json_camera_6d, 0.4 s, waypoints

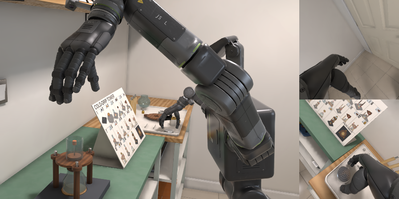R 116 154 1781, -8 97 23, -99 -5 -14, 70, tips 15 4 125, 23 90 125, 6 89 126, -10 40 66, -21 39 59. L -139 -18 595, -7 97 23, 43 -18 88, 96, tips 15 12 123, 21 -106 124, 4 -106 125, -13 -107 122, -28 -104 102. Base. Camera 597, 6 -97 -23
{"right": {"position": [0.116, 0.154, 1.781], "rotation": [0.126, 0.240, -0.962, -0.989, -0.050, -0.142], "gripper": 0.070, "thumb": [0.015, 0.004, 0.125], "index": [0.023, 0.090, 0.125], "middle": [0.006, 0.089, 0.126], "ring": [-0.010, 0.040, 0.066], "little": [-0.021, 0.039, 0.059]}, "left": {"position": [-0.139, -0.018, 0.595], "rotation": [-0.899, -0.156, 0.410, 0.434, -0.178, 0.883], "gripper": 0.096, "thumb": [0.015, 0.012, 0.123], "index": [0.021, -0.106, 0.124], "middle": [0.004, -0.106, 0.125], "ring": [-0.013, -0.107, 0.122], "little": [-0.028, -0.104, 0.102]}, "base": [0.000, 0.000, 0.000]}

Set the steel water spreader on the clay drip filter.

{"right": {"position": [0.115, 0.155, 1.778], "rotation": [0.126, 0.241, -0.962, -0.989, -0.050, -0.142], "gripper": 0.070, "thumb": [0.015, 0.004, 0.125], "index": [0.023, 0.090, 0.125], "middle": [0.006, 0.089, 0.125], "ring": [-0.010, 0.040, 0.066], "little": [-0.021, 0.039, 0.059]}, "left": {"position": [-0.140, -0.017, 0.595], "rotation": [-0.899, -0.156, 0.410, 0.434, -0.179, 0.883], "gripper": 0.096, "thumb": [0.015, 0.012, 0.123], "index": [0.021, -0.106, 0.124], "middle": [0.004, -0.106, 0.125], "ring": [-0.013, -0.107, 0.122], "little": [-0.028, -0.104, 0.102]}, "base": [0.000, 0.000, 0.000]}
